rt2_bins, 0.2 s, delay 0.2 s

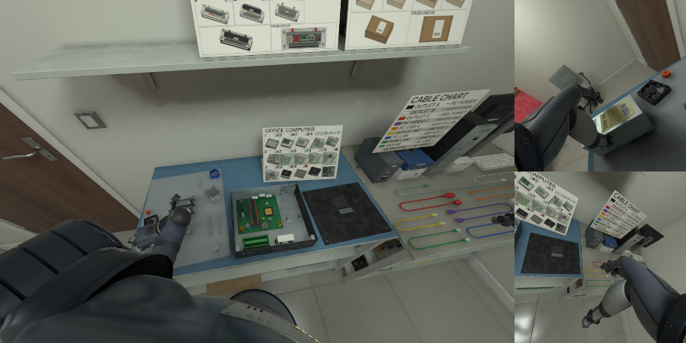R 410 -410 434, 0 0 -100, 100 0 0, 96, tips 15 -12 123, 21 106 124, 4 106 125, -13 107 122, -28 104 102. L 185 506 92, -18 26 -95, 53 -79 -31, 67, tips 15 -5 124, 24 -87 125, 6 -88 125, -10 -40 66, -21 -39 60. Base. Camera 122 28 788, 60 24 -76, 37 -93 0

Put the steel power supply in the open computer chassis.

0 128 128 128 128 128 128 0 128 128 128 128 128 128 128 128 128 128 128 128 128 128 128 128 128 123 128 128 128 77 128 128 128 128 128 128 128 128 128 128 128 128 128 128 128 128 128 128
